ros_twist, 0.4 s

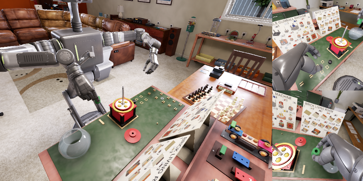R 463 -174 262, 9 33 -94, 96 -27 0, 13, tips 16 27 124, 15 64 125, 7 45 63, -10 43 56, -22 42 51. L 411 272 242, -18 -51 -84, -94 34 0, 27, tips 15 -26 125, 23 -68 125, 6 -68 125, -10 -40 66, -21 -39 59. Base. Camera 918 -409 680, -53 61 -59, 72 69 7

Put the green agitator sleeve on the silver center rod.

right_twist: {linear: {x: 0.014, y: 0.220, z: 0.086}, angular: {x: 0.00, y: 0.00, z: 0.00}}
right_gripper: {position: 0.000}
right_thumb: {thumb_x: 0.000, thumb_y: 0.000, thumb_z: 0.000}
right_index: {index_x: 0.000, index_y: 0.000, index_z: 0.000}
right_middle: {middle_x: 0.000, middle_y: 0.000, middle_z: 0.000}
right_ring: {ring_x: 0.000, ring_y: 0.000, ring_z: 0.000}
right_little: {little_x: 0.000, little_y: 0.000, little_z: 0.000}
left_twist: {linear: {x: 0.001, y: 0.002, z: -0.001}, angular: {x: 0.00, y: 0.00, z: 0.00}}
left_gripper: {position: 0.027}
left_thumb: {thumb_x: 0.000, thumb_y: 0.000, thumb_z: 0.000}
left_index: {index_x: 0.000, index_y: 0.000, index_z: 0.000}
left_middle: {middle_x: 0.000, middle_y: 0.000, middle_z: 0.000}
left_ring: {ring_x: 0.000, ring_y: 0.000, ring_z: 0.000}
left_little: {little_x: 0.000, little_y: 0.000, little_z: 0.000}
cmd_vel: {linear: {x: 0.000, y: 0.000}, angular: {z: 0.000}}
